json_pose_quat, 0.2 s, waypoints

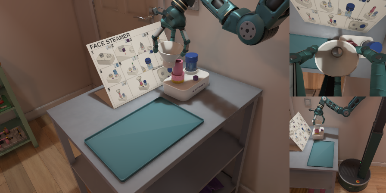R 541 154 248, 17 6 -98, -11 -99 -8, 101, tips 0 -62 152, 48 28 152, -51 29 152. Base. Camera -226 585 601, 78 -30 -55, -41 -91 -9
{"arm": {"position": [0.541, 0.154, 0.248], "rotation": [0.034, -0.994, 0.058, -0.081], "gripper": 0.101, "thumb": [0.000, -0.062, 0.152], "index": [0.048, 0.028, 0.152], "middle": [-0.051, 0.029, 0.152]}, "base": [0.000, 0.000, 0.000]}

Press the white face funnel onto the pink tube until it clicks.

{"arm": {"position": [0.565, 0.120, 0.257], "rotation": [0.006, -0.999, 0.045, -0.022], "gripper": 0.087, "thumb": [0.000, -0.048, 0.152], "index": [0.032, 0.017, 0.150], "middle": [-0.034, 0.019, 0.151]}}
